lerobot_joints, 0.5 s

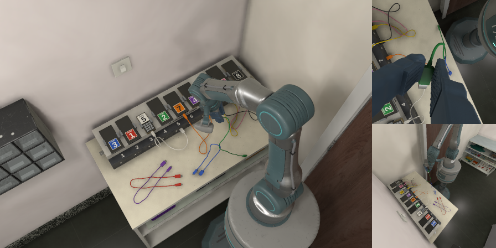R joints -6 7 126 -18 56 -30, 392 -25 1205, -10 -27 -96, -74 66 -11, 14. Torso joints 346. Base. Camera -120 429 2403, 42 -24 -88, -55 -84 -3
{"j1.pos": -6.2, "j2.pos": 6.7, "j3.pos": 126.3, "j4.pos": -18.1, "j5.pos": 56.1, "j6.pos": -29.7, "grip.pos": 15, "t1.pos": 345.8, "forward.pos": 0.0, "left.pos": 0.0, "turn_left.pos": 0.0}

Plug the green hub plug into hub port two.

{"j1.pos": 0.4, "j2.pos": -1.0, "j3.pos": 113.8, "j4.pos": -1.3, "j5.pos": 75.9, "j6.pos": -66.8, "grip.pos": 9, "t1.pos": 345.8, "forward.pos": 0.0, "left.pos": 0.0, "turn_left.pos": 0.0}
